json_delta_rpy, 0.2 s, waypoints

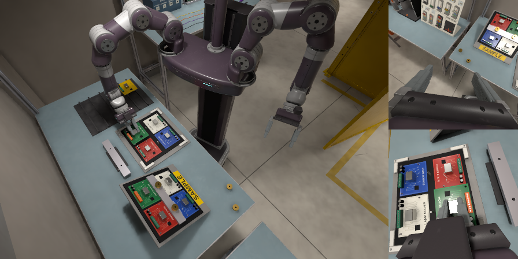R 409 -207 903, 21 57 -79, 94 -34 0, 21. L 214 444 1101, 73 7 -68, 6 -100 -4, 94. Base. Camera 787 372 1835, -49 -28 -83, -52 86 1

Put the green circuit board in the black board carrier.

{"right": {"position": {"x": -1.5, "y": -2.2, "z": -2.3}, "rotation": {"roll": -0.3, "pitch": 0.5, "yaw": 0.0}, "grip": 0.13}, "left": {"position": {"x": 0.0, "y": -0.1, "z": 0.1}}, "base": {"forward": 0.1, "left": -0.1, "turn_left": 0.0}}
